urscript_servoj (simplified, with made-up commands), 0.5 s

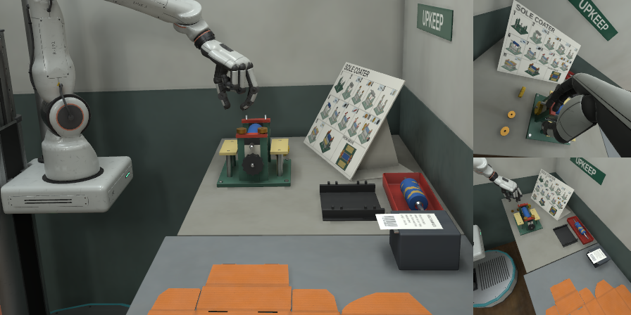R joints -32 -8 121 -54 57 54, 519 175 187, 0 -3 -100, 96 -29 1, 36, tips 21 38 176, 34 94 178, 9 95 177, -14 57 94, -30 55 84. Torso joints 441. Base. Camera 670 -1569 532, -9 96 -28, 100 8 -5
servoj([-0.5517, -0.1454, 2.1043, -0.9385, 0.9983, 0.9403])
rq_move(189)
set_thumb([0.021, 0.038, 0.176])
set_index([0.034, 0.094, 0.178])
set_middle([0.009, 0.095, 0.177])
set_ring([-0.014, 0.057, 0.094])
set_little([-0.030, 0.055, 0.084])
set_torso([0.441])
set_base([0.000, 0.000, 0.0000])

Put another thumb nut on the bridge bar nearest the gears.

servoj([-0.5023, -0.1122, 2.2884, -0.4011, 0.4004, 0.3104])
set_thumb([0.021, 0.039, 0.177])
set_little([-0.030, 0.056, 0.084])
set_base([0.000, 0.000, -0.0001])
